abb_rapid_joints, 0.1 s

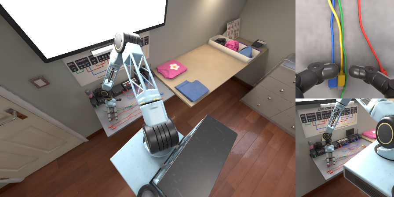R joints 28 62 31 110 -53 30 -104, 623 -7 23, -10 8 -99, -80 58 13, 16, tips 0 -23 158, 30 120 161, 0 17 160, -30 125 157. Torso joints 632. Base. Camera -10 151 993, 41 -42 -81, -72 -69 0
MoveAbsJ [27.9,62.2,30.7,109.8,-52.7,30.0,-104.4], vmax, fine, tool0;
g_MoveTo 16.4;
Set_thumb [0.0,-22.8,158.1];
Set_index [30.3,120.2,160.9];
Set_middle [0.0,16.9,159.7];
Set_ring [-30.3,125.0,156.7];
Set_torso [631.8];
Set_base [0.0,0.0,0.0];

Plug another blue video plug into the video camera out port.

MoveAbsJ [27.8,62.1,30.7,109.8,-52.8,29.9,-104.4], vmax, fine, tool0;
g_MoveTo 6.1;
Set_thumb [0.0,-16.8,155.1];
Set_index [30.3,121.2,160.0];
Set_middle [0.0,7.9,155.7];
Set_ring [-30.3,121.0,159.7];
Set_base [0.1,0.0,0.0];
